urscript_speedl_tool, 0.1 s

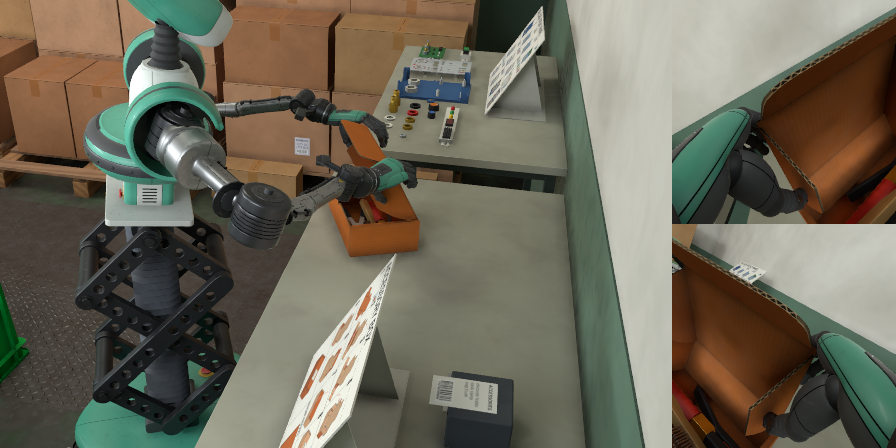R 148 827 1636, 30 80 52, 65 -57 50, 53, tips 14 12 124, 21 80 126, 4 79 125, -12 75 122, -27 77 109. L 103 826 1858, 52 80 -31, -80 58 16, 58, tips 16 -11 125, 21 -84 125, 4 -83 126, -12 -84 122, -28 -86 109. Base. Camera 993, 1 49 87, 100 -2 0

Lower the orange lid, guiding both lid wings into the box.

speedl(in_tool([0.019, -0.096, 0.050, -0.51, -0.23, -0.22]), a=5) # right
rq_move(118) # right
set_thumb([0.000, 0.000, 0.000]) # right
set_index([0.000, 0.000, 0.000]) # right
set_middle([0.000, 0.000, 0.000]) # right
set_ring([0.000, 0.000, 0.000]) # right
set_little([0.000, 0.000, 0.000]) # right
speedl(in_tool([0.013, 0.112, 0.053, 0.37, -0.19, 0.24]), a=5) # left
rq_move(102) # left
set_thumb([-0.010, -0.004, -0.002]) # left
set_index([0.000, 0.000, 0.000]) # left
set_middle([0.000, 0.000, 0.000]) # left
set_ring([0.000, 0.000, 0.000]) # left
set_little([0.000, 0.000, 0.000]) # left
set_base([0.000, 0.000, 0.00])
